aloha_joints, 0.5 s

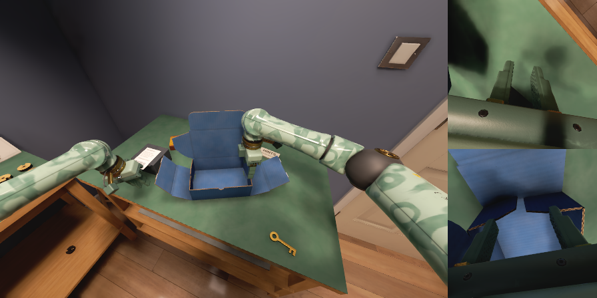R joints 80 21 -77 78 111 -115 -1, 546 -106 88, -2 -1 -100, -100 -8 2, 69. L joints 56 59 -57 98 103 -84 61, 507 307 48, 16 -29 -94, -8 95 -30, 24. Torso joints 299. Base. Camera 163 -2 541, 74 -2 -67, -2 -100 0
[0.972, 1.034, -0.988, 1.704, 1.791, -1.467, 1.064, 0.22, 1.405, 0.362, -1.336, 1.369, 1.931, -2.006, -0.020, 0.63, 0.299, 0.000, 0.000, 0.000]

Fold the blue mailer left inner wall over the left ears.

[1.133, 0.929, -1.027, 1.724, 1.859, -1.638, 1.255, 0.37, 1.390, 0.356, -1.337, 1.348, 1.925, -1.997, -0.039, 0.64, 0.299, 0.000, 0.000, 0.000]
